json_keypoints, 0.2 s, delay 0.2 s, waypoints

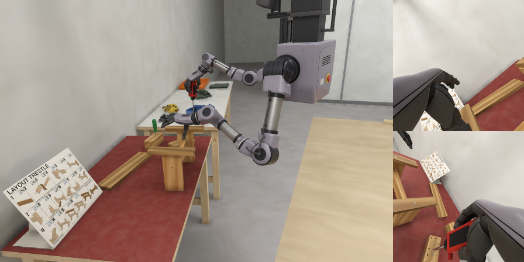R 741 -46 425, 16 0 -99, 53 84 8, 31, tips -8 20 121, 22 61 123, 5 70 125, -14 77 122, -32 65 109. L 503 396 327, 53 19 -83, -77 -29 -56, 96, tips 15 12 123, 26 -105 124, 5 -106 125, -16 -106 122, -40 -102 103. Base. Camera -436 1327 801, 61 -72 -34, -77 -63 -6
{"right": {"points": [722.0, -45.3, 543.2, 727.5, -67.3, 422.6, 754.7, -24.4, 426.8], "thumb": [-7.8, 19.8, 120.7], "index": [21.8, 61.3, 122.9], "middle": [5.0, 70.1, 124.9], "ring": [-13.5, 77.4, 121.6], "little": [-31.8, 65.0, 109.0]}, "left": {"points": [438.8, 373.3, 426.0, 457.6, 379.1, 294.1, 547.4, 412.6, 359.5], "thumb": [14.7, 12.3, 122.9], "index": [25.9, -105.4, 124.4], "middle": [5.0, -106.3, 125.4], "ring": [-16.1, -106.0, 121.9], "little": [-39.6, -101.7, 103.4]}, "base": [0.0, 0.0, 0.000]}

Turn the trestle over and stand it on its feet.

{"right": {"points": [722.3, -44.5, 545.1, 730.9, -60.6, 425.1, 750.4, -30.5, 427.8], "thumb": [10.2, 66.8, 103.7], "index": [19.8, 42.4, 113.9], "middle": [5.0, 54.2, 119.0], "ring": [-11.5, 70.6, 120.6], "little": [-31.8, 66.0, 109.0]}, "left": {"points": [438.9, 373.2, 426.2, 458.0, 378.9, 294.4, 547.7, 412.3, 359.9], "thumb": [14.7, 12.6, 123.2], "index": [26.2, -105.2, 124.5], "middle": [5.0, -106.0, 125.5], "ring": [-16.4, -106.1, 121.9], "little": [-39.1, -101.0, 103.8]}, "base": [33.1, -1.7, -0.130]}
